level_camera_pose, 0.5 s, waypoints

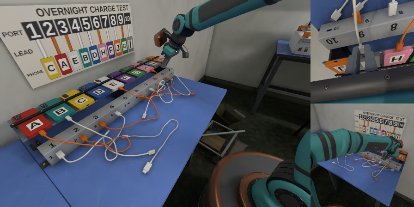R 46 290 759, -36 89 27, -59 1 -81, 11. Camera 403, -1 59 80, 100 2 0
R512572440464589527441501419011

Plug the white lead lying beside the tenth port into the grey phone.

R510573441464589527442501419000
